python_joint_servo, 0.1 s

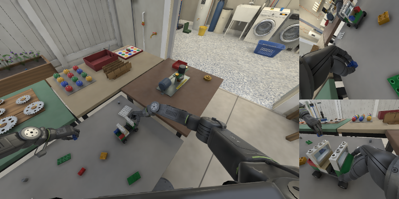R joints 47 16 -75 64 107 -40 -14, 477 87 812, -50 50 -71, 71 70 -1, 40, tips 13 3 105, 13 74 106, 5 38 53, -9 36 47, -18 35 43. L joints 56 85 -97 96 130 -24 -85, 404 416 824, 12 9 -99, -56 83 1, 11, tips 13 -28 104, 20 -51 105, 6 -52 105, -9 -35 47, -18 -35 43. Torso joints 767. Base. Head -4 49. Camera 131 -4 1435, 65 -5 -75, -7 -100 0
right.servo_j([0.828, 0.272, -1.310, 1.109, 1.869, -0.700, -0.239])
right.gripper.move(0.040)
right.move_thumb(0.013, 0.003, 0.105)
right.move_index(0.013, 0.074, 0.106)
right.move_middle(0.005, 0.038, 0.053)
right.move_ring(-0.009, 0.036, 0.047)
right.move_little(-0.018, 0.035, 0.043)
left.servo_j([0.978, 1.481, -1.688, 1.675, 2.261, -0.411, -1.478])
left.gripper.move(0.011)
left.move_thumb(0.013, -0.028, 0.104)
left.move_index(0.020, -0.051, 0.105)
left.move_middle(0.006, -0.052, 0.105)
left.move_ring(-0.009, -0.035, 0.047)
left.move_little(-0.018, -0.035, 0.043)
torso.move(0.767)
base.move(0.000, 0.000, 0.000)
head.move(-0.074, 0.852)

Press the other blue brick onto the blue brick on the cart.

right.servo_j([0.828, 0.272, -1.310, 1.109, 1.868, -0.699, -0.237])
right.gripper.move(0.026)
right.move_thumb(0.014, 0.016, 0.105)
right.move_index(0.014, 0.061, 0.106)
right.move_little(-0.018, 0.034, 0.043)
left.servo_j([1.001, 1.448, -1.659, 1.707, 2.206, -0.531, -1.536])
left.gripper.move(0.000)
left.move_thumb(0.015, -0.041, 0.100)
left.move_index(0.019, -0.044, 0.103)
left.move_middle(0.005, -0.045, 0.102)
left.move_little(-0.018, -0.036, 0.042)
